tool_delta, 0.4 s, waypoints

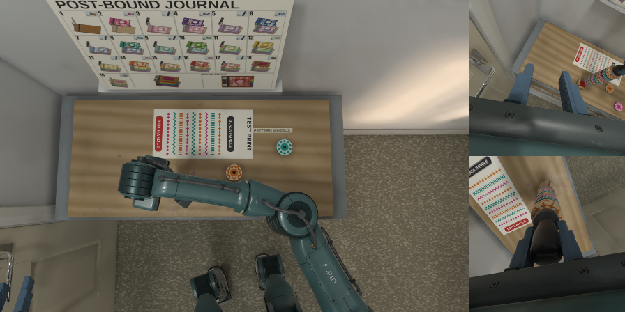R -174 844 39, -1 100 0, -22 0 -98, 31. L -407 683 -160, -18 69 70, 97 0 25, 37. Base. Camera 1185, 1 99 13, 100 -1 0

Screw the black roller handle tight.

R501500501501501611470 L500500500 B500500500
